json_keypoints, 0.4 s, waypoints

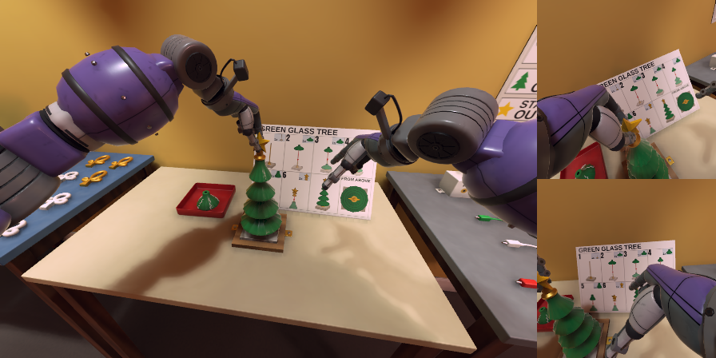R 615 -73 258, 16 59 -79, 96 -26 0, 71, tips 15 -12 123, 15 104 124, 6 43 74, -10 41 66. L 662 100 291, 1 -31 -95, -99 14 -5, 0, tips 16 -36 124, 17 -57 126, 7 -45 63, -10 -43 56. Base. Head 8 32. Camera 210 13 475, 84 12 -52, 14 -99 0
{"right": {"points": [595.2, -144.3, 352.1, 571.0, -61.0, 257.5, 658.7, -84.9, 257.7], "thumb": [14.7, -12.3, 123.0], "index": [15.0, 103.8, 124.3], "middle": [6.2, 43.4, 74.3], "ring": [-9.8, 40.5, 65.7]}, "left": {"points": [660.8, 137.1, 405.2, 651.6, 101.4, 290.6, 671.4, 98.5, 291.6], "thumb": [16.1, -36.5, 123.8], "index": [16.5, -56.7, 125.6], "middle": [6.5, -45.2, 62.6], "ring": [-10.1, -43.2, 55.6]}, "base": [0.0, 0.0, 0.000], "head": [0.138, 0.550]}

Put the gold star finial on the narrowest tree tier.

{"right": {"points": [595.4, -144.5, 352.2, 571.3, -61.2, 257.7, 658.7, -84.9, 257.9], "thumb": [14.9, -11.9, 123.7], "index": [15.0, 105.8, 124.0], "middle": [6.2, 43.4, 74.4], "ring": [-9.8, 40.5, 65.8]}, "left": {"points": [660.3, 136.4, 405.2, 646.8, 101.2, 290.4, 675.3, 97.2, 291.9], "thumb": [15.9, -29.1, 123.9], "index": [16.8, -65.2, 125.8], "middle": [6.5, -45.2, 64.5], "ring": [-10.1, -42.2, 57.6]}, "base": [0.2, -0.1, 0.000], "head": [0.137, 0.550]}
